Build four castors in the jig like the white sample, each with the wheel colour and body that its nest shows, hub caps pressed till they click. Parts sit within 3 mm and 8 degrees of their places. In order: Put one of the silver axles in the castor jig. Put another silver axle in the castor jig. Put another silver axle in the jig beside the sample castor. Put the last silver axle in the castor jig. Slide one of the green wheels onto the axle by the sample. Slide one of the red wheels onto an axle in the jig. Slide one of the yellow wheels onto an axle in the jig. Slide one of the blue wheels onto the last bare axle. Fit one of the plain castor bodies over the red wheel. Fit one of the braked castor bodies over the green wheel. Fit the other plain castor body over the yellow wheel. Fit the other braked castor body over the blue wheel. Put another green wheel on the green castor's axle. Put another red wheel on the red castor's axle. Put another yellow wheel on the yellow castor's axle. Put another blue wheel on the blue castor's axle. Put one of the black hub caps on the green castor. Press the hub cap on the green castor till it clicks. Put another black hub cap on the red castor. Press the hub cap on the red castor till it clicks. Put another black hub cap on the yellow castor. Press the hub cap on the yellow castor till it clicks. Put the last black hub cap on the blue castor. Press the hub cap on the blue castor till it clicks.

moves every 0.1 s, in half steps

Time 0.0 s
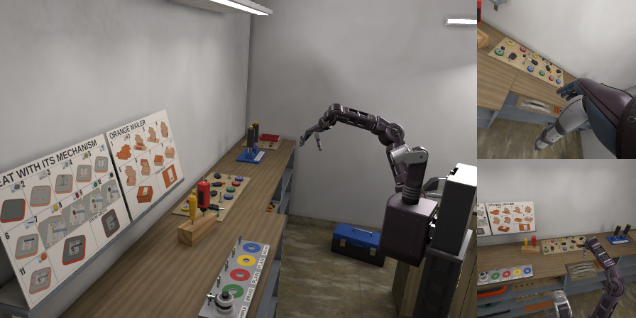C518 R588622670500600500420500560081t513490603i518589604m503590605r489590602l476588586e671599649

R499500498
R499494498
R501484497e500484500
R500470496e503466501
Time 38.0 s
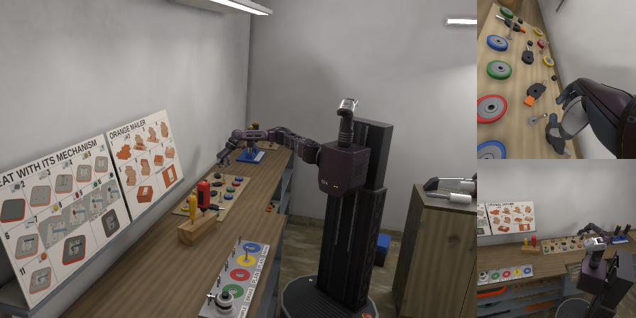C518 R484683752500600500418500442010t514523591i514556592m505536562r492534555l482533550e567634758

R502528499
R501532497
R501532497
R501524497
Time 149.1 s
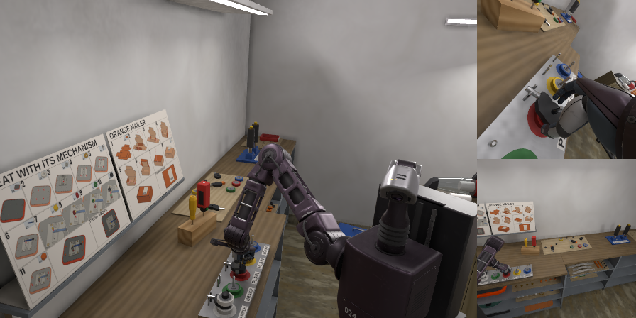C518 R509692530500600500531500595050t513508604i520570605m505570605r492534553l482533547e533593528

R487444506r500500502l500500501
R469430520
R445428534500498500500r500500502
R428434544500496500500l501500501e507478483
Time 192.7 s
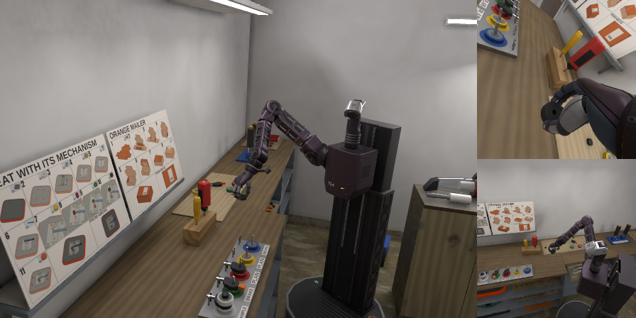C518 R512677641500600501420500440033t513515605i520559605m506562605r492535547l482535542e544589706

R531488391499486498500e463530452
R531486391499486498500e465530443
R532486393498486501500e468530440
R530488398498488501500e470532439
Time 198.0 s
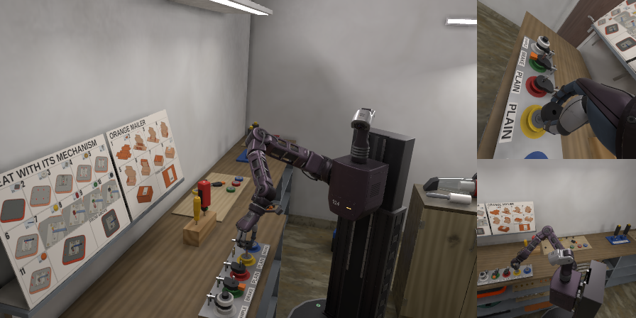C518 R515683551500600501428500431034t512514605i520559606m505563605r491536546l482535542e524605625

R502508499
R502506499
hold
hold
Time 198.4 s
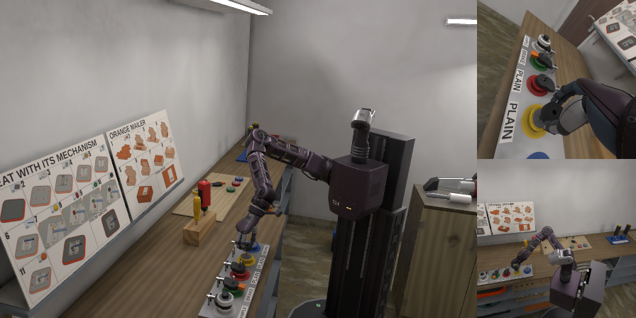C518 R515685551500600500428500431034t512514605i520559606m505563605r491536546l482535542e524606625

hold
R504512500
R504524500
R503530501
R502528499
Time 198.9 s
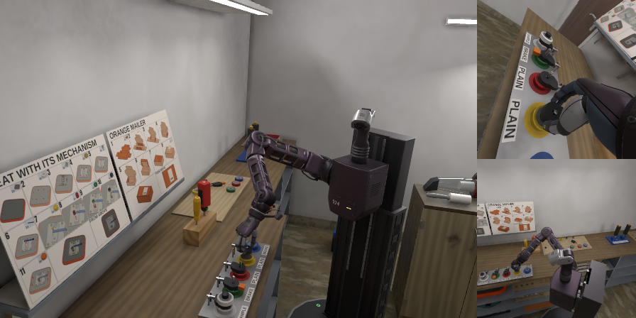C518 R516689551500600501428500431034t512514605i520559606m505563605r491536546l482535542e523609624

R502522499
R502516499t501513498i499495499m500493498
R502510499t500504500i500498500m500498500
Rt500499500i500501500m500501500
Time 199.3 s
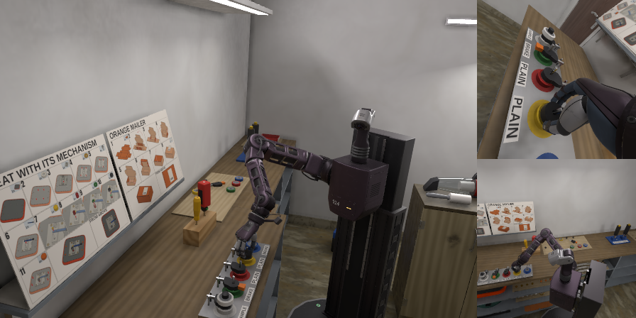C518 R515693551500600501428500431035t512514605i520560606m505563606r491536546l482535542e522612623

R503500501t500497500i500503500m500503500
Rt500496500i500505500m500505500
Rt500494500i500510500m500507500r500499503l501498502
Rt500497500i500507500m500504500l500498504
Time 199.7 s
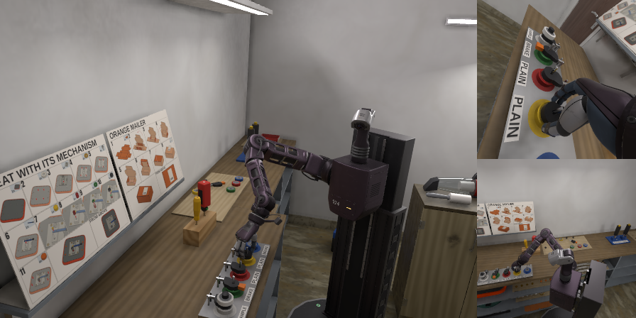C518 R516693551500600501428500431042t512510605i520563606m505567606r491536547l482535542e522612623

Rt501500500r500498506
R502492499r500499503l500499505
R502480499r501498503
R502460499r501499503l501500503
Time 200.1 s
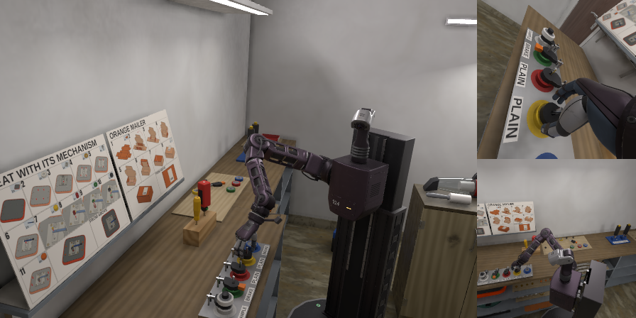C518 R515692551500600500428500431048t513509605i520569606m505570606r491534552l482533548e522611623

R504442500
R504430507t500498500i500502500m500502500
R502428517l500500501
R499436530r499501501
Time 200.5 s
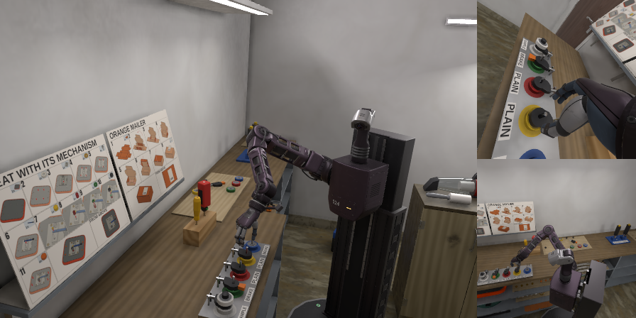C518 R515679553500600500428500431050t513508605i520571606m505571606r492533554l482533550e525602628

R499454538
R499472534
R502488517
hold
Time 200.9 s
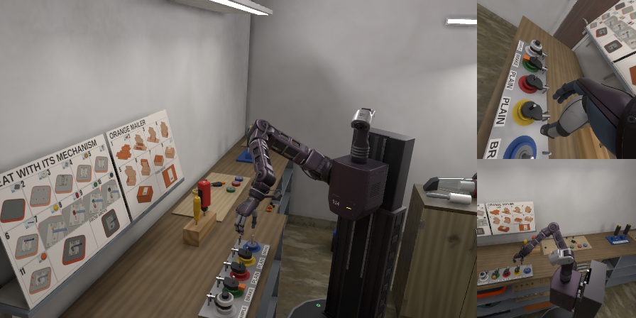C518 R515672559500600500428500431051t513508605i520571606m505572606r491534555l482533550e527598636

hold
R502500499
hold
hold
B498498500
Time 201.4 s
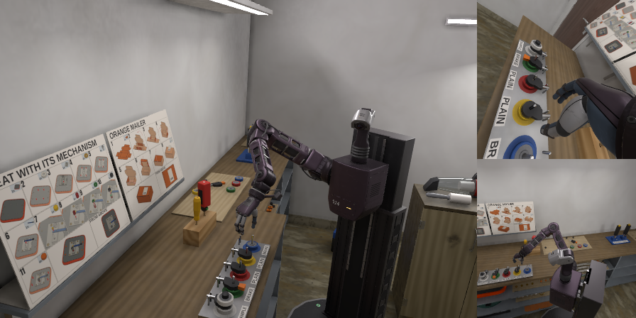C518 R515672559500600500428500431051t513508605i520571606m505572606r491534555l482533550e527598636

B494494500
B488487500
B481480501
B475474501
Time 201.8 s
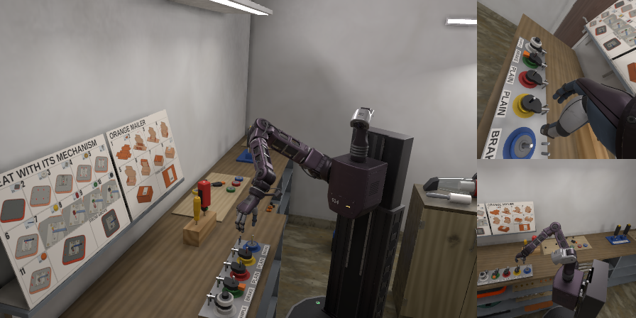C518 R515672563500600501428501431051t513508605i520571606m505572606r491534555l482533550e528598643

B469469501
B464463500
B460459501
B457455501
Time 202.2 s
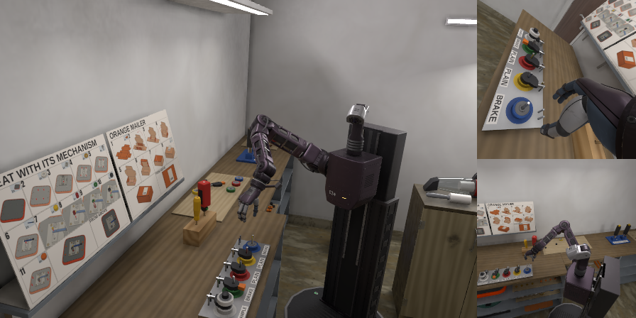C518 R517672586500600500428500430051t513508605i520571606m505572606r491534555l482533550e529598664

B454452501
B452450501
B450449501
B451449501
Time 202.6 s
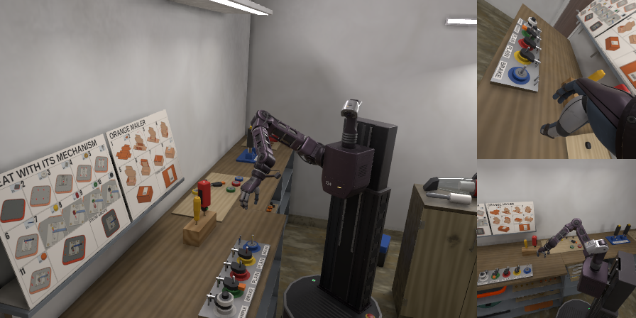C518 R519672615500600500428500430051t513508605i520571606m505572606r491534555l482533550e531598693

B451450501
B453452501
B456455501
B460459501
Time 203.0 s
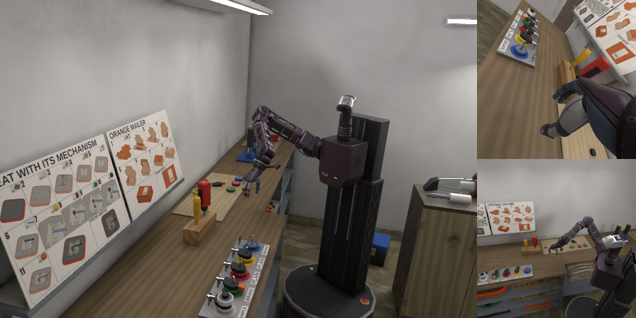C518 R522672644500600500429500430051t513508605i520571606m505572606r491534555l482533550e533598721

B464462501
B468467501
B474474501
B480480500
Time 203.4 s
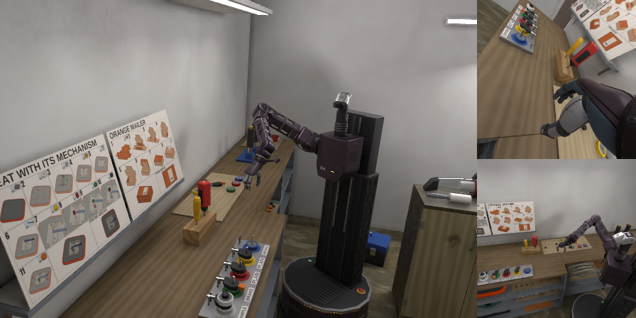C518 R523672664500600500429500430051t513508605i520571606m505572606r491534555l482533550e535598740

B487486500
B494493500
hold
hold
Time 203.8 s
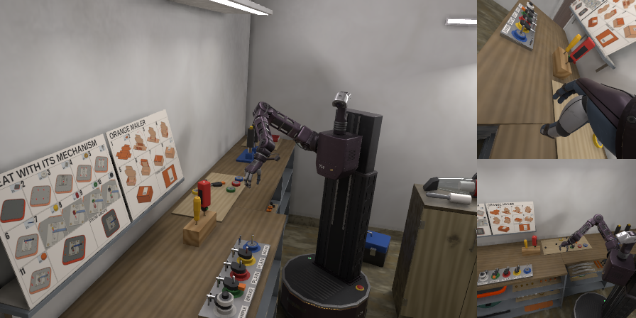C518 R524672668500600500429500430051t513508605i520571606m505572606r491534555l482533550e535598745

hold
hold
hold
R501498502
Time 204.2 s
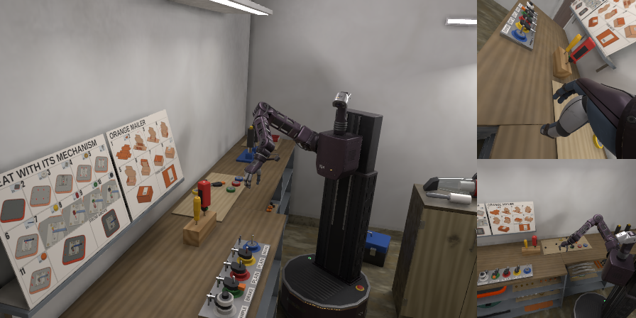C518 R524672668500600500429500430051t513508605i520571606m505572606r491534555l482533550e535598745

R494496505501502502500
R481490516503504505500
R467482528504504509500
R452474542507506510500e513482531
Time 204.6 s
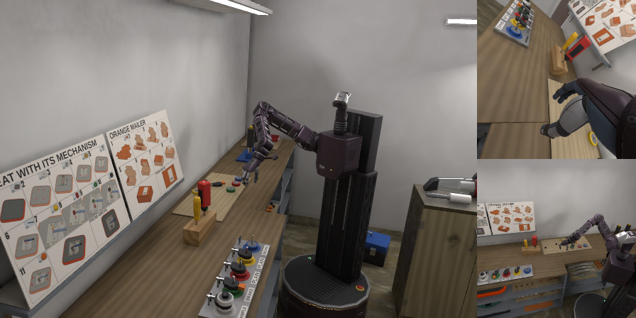C518 R519670671497600502428499431051t513508605i520571606m505572606r491534555l482533550e535598748

R441468556508510512500e517478539
R434462570511514513500e521478548
R429458586512514514500e524482557
R426454599513516513500e528484566
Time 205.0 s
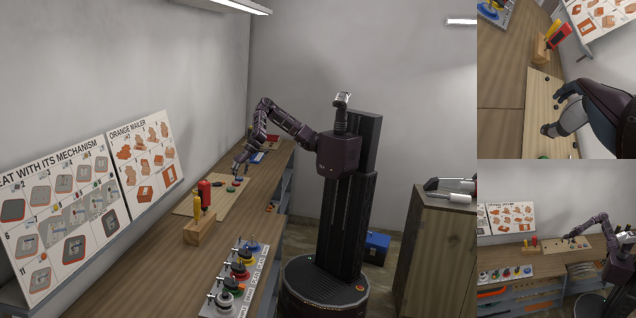C518 R505663686489599509422497437051t513508605i520571606m505572606r491534555l482533550e540593758

R427452614512518512500e531490572
R434454624512518507500e534496577
R441460634511516504500e535504581
R453470639509516500500e538512582
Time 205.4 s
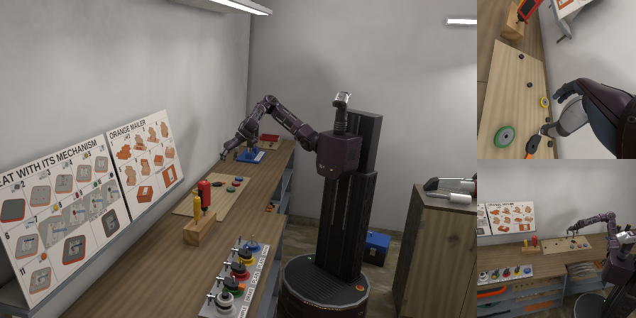C518 R492655708485597517416497446051t513508605i520571606m505572606r491534555l482533550e546593774

R464482640507514496500e538524582
R475496635507510492500e535536579
R486514625503504487500e531544572
R495530612501498484500e528554566
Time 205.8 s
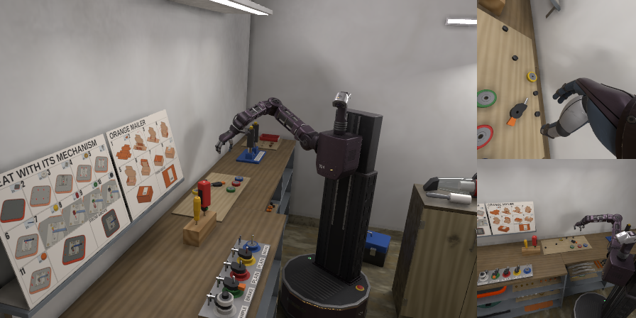C518 R485652736491597522412502452051t513508605i520571606m505572606r491534555l482533550e554600791

R503542592497492481500e521562556
R508552570495486480500e512570547
R511560546491480482500e504572536
R512564521489474483500e496574524
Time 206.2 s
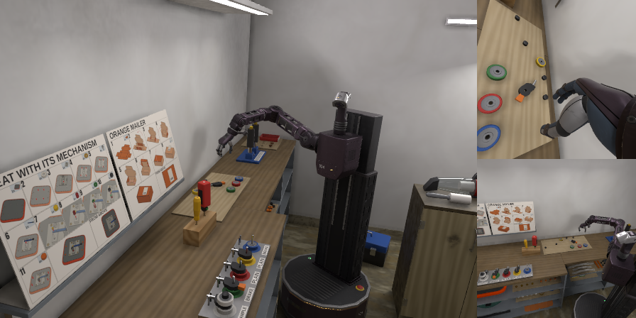C518 R486663755503599517418512444051t513508605i520571606m505572606r491534555l482533550e557613801

R512562501489468483500e491572513
R511558481489464487500e483566502
R508552467488460490500e479562495
R506542454488458493500e473556486
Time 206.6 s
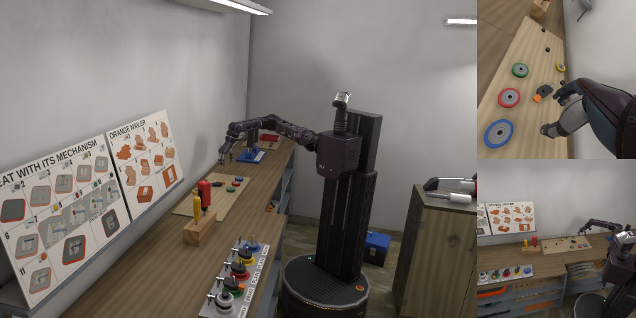C518 R489676752509599510436514424051t513508605i520571606m505572606r491534555l482533550e554627802

R505532446487458497500e470544479
R504524445489460501500
R504516445492462502500
R502508445493462504500e473522473
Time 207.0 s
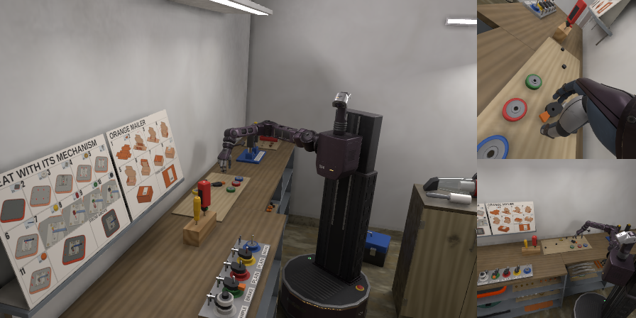C518 R489681741508600505461507408051t513508605i520571606m505572606r491534555l482533550e548635797

R499504449492466506500
R498500456493470508500e478514478
R501496462495474507500
R500492469496478506500
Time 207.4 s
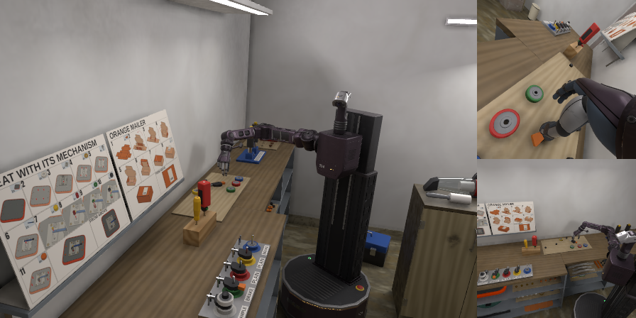C518 R489682732503600501483502402051t513508605i520571606m505572606r491534555l482533550e543638792

R500494473498484505500
R500494482499488503500
R501496488499494503500e494494496
hold
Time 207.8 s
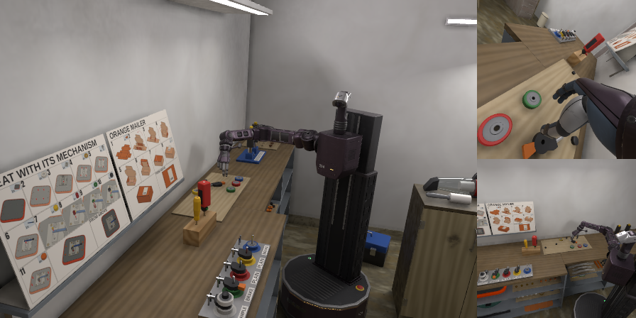C518 R488681728500600500492500400051t513508605i520571606m505572606r491534555l482533550e541639789

hold
hold
hold
R487504511500498500500
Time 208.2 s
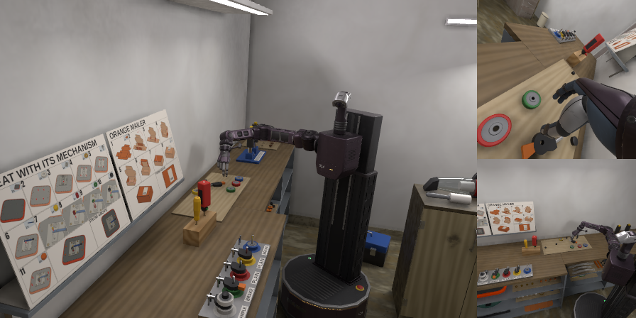C518 R488681728500600500492500400051t513508605i520571606m505572606r491534555l482533550e541639789

R474510524500496500500
R467514528500486500500
R469514527502476499500
R473518522502468499500
